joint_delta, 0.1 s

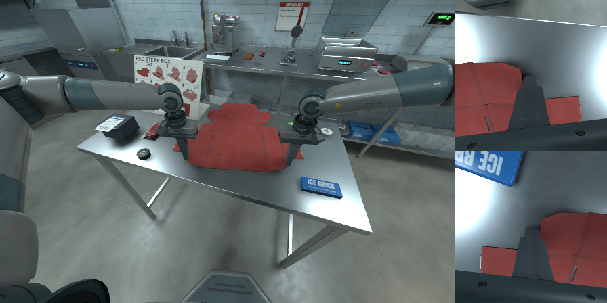R joints 115 38 -125 111 -77 66 -115, 565 -209 17, 0 1 -100, 0 100 1, 0. L joints 103 43 -107 111 96 -79 67, 566 214 17, 0 0 -100, 0 100 0, 0. Torso joints 658. Base. Head 4 45. Camera 138 6 486, 71 5 -71, 8 -100 0

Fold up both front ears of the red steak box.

R499496500500500498504501 L526483505497528489509501 B500500500
